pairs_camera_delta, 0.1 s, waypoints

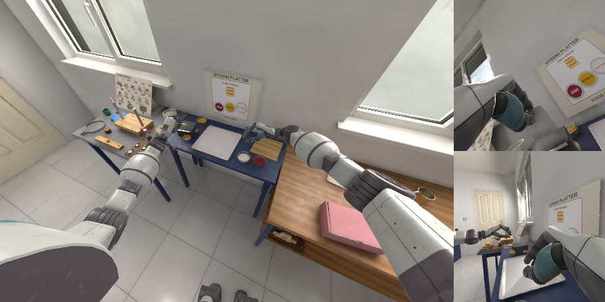R 121 -78 920, -74 49 46, -47 -87 17, 5, tips 21 45 153, 30 70 155, 6 71 155. L -318 -188 1015, 21 -28 94, -12 94 31, 0, tips 22 -48 153, 30 -65 154, 6 -65 154. Base. Head 11 48. Camera 803, 0 -66 -75

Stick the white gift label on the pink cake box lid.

R: position x=+1 y=+1 z=+0 rotation rx=+0.1 ry=+0.4 rz=+0.2 grip=+1 thumb thumb_x=+0 thumb_y=+0 thumb_z=+0 index index_x=+0 index_y=+0 index_z=+0 middle middle_x=+0 middle_y=+0 middle_z=+0 | L: position x=+15 y=+0 z=-16 rotation rx=+0.8 ry=+0.7 rz=+0.5 thumb thumb_x=+1 thumb_y=-5 thumb_z=-1 index index_x=-1 index_y=+4 index_z=-1 middle middle_x=+0 middle_y=+2 middle_z=-1 | base forward=+0 left=+0 turn_left=+0.0 | head pan=+0.3 tilt=+0.1
